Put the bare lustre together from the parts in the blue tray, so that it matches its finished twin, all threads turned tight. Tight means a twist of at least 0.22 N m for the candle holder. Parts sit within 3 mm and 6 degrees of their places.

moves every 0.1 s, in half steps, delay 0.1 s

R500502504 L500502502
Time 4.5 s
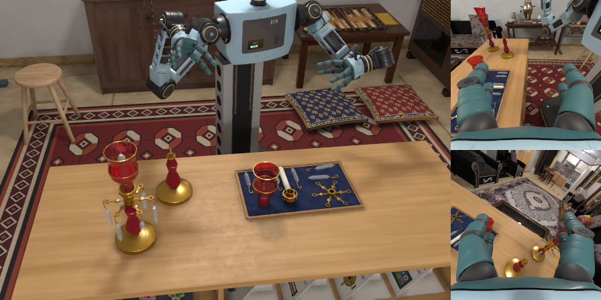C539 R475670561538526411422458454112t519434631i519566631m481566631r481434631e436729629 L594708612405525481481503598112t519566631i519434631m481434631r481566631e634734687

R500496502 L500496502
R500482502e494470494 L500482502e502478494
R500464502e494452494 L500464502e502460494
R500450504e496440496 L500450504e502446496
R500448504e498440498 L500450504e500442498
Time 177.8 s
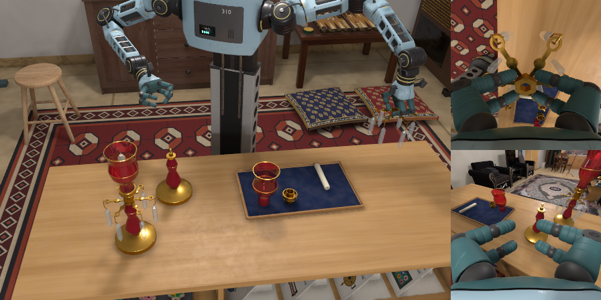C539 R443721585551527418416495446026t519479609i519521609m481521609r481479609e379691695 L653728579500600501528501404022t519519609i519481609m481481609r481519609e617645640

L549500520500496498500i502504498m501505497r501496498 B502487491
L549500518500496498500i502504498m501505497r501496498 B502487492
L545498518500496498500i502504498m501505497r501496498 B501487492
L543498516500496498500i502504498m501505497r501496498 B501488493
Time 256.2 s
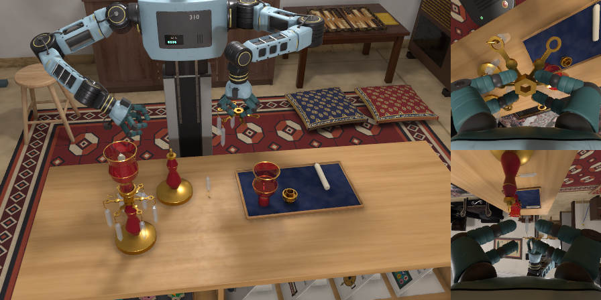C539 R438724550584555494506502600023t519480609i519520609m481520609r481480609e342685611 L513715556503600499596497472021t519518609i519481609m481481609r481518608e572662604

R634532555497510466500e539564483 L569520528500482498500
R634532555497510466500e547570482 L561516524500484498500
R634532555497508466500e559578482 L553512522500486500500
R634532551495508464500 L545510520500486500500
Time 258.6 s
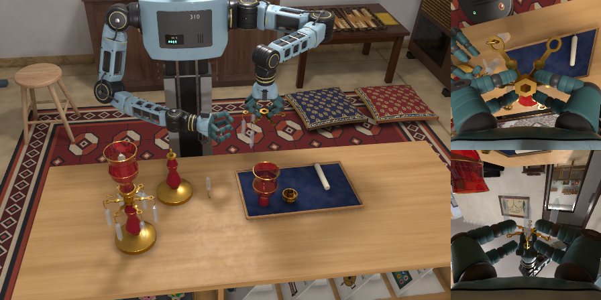C539 R508735567598501480520500598023t519480609i519520609m481520609r481480609e389729617 L533720564504600501600496491021t519518609i519481608m481481609r481518609e583664620

R498502502
R500502502
R510502502
R520500501498498498500
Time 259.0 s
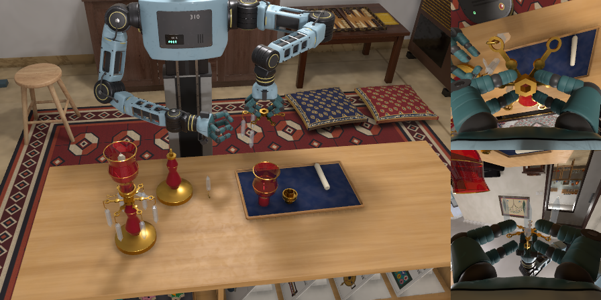C539 R508735567598501480520500598023t519480609i519520609m481520609r481480609e389729617 L533720564504600501600496491021t519518609i519481608m481481609r481518609e583664620

R532500501498496498500
R538500499
R542500497498496500500
R540502495
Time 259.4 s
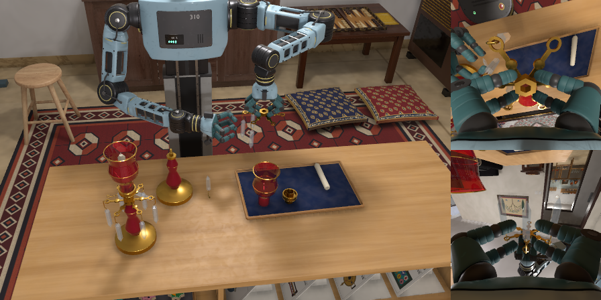C539 R512735567598499482518500598023t519480609i519520609m481520609r481480609e393729616 L533720564504600501600496491021t519518609i519481608m481481609r481518609e582664620

R534502495
R526502497
R516502499
hold
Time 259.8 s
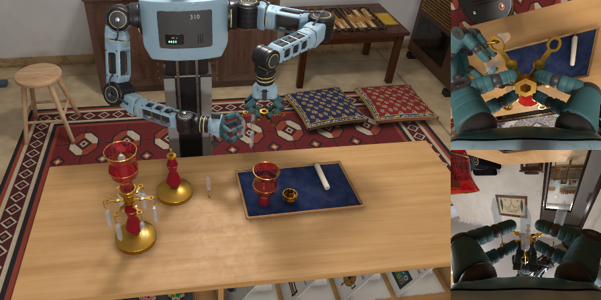C539 R519735566599499483517501599023t519480609i519520609m481520609r481480609e398729614 L533720564504600501600496491021t519518609i519481608m481481609r481518609e582664620

hold
Rt500505500i500495500m500495500r500505500
R498502502
Rt500505500i500495500m500495500
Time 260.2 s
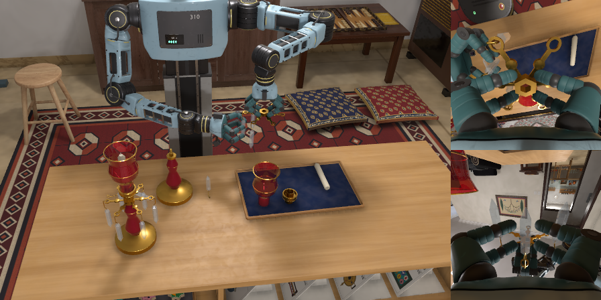C539 R520735566599500483517501599021t519481609i519519609m481519609r481481609e399729613 L533720564504600501600496491021t519518609i519481608m481481609r481518609e582664620

Rt500505500i500495500m500495500r500505500
Rt500505500i500495500m500495500r500505500
Rt500499500i500500499m500495500r500505500
Rt500501499i500498498m500498498r500501499
